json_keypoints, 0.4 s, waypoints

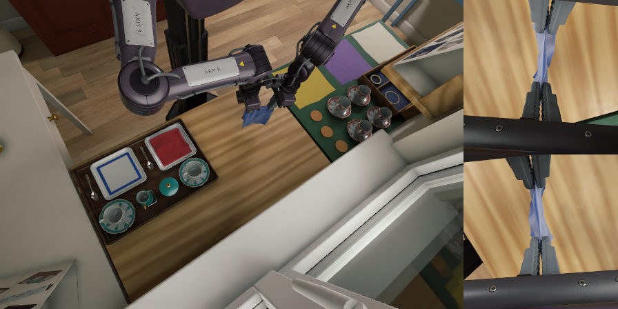R 367 -42 170, 8 17 -98, 89 -46 -1, 3. L 406 34 169, -9 -17 -98, -89 46 0, 3. Base. Camera 627 -450 886, -20 30 -93, 63 77 12
{"right": {"points": [356.9, -63.2, 287.4, 356.5, -36.9, 169.8, 377.2, -47.6, 169.6]}, "left": {"points": [416.5, 53.9, 286.8, 395.8, 38.9, 169.0, 416.0, 28.4, 169.0]}, "base": [0.0, 0.0, 0.000]}

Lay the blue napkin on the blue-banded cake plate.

{"right": {"points": [371.1, -68.2, 298.9, 364.2, -42.0, 181.2, 389.0, -48.5, 181.1]}, "left": {"points": [404.0, 59.4, 297.5, 388.4, 39.7, 179.7, 407.7, 34.7, 179.7]}, "base": [0.1, -0.5, 0.000]}
